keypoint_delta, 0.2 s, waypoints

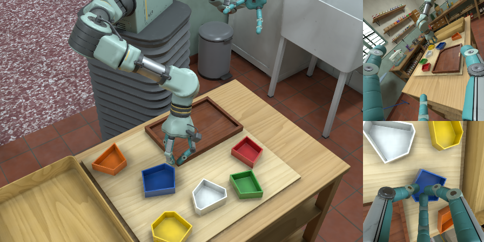R -26 920 793, -14 92 -36, -99 -16 -3, 8, tips 0 -17 144, 8 5 143, -8 5 143. L 240 743 1346, -37 7 -93, -92 11 37, 142, tips 0 82 147, 71 -41 147, -71 -41 147. Base. Camera 1038, 0 69 72, 100 0 0

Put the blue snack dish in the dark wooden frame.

R509530488477500504487499508t500497502i506503503m494503503 L499500500501499501501499501 B500500500
